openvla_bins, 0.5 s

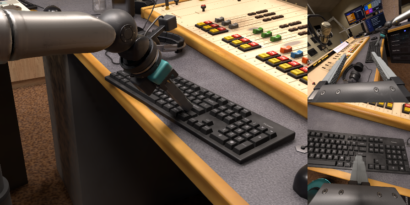R 62 3 820, 54 51 67, 58 35 -74, 0. L -208 -352 1096, 81 34 -48, -58 60 -55, 80. Camera 390, -1 -90 -43

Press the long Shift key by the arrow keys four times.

123 96 110 128 128 129 160 128 128 128 128 128 128 255
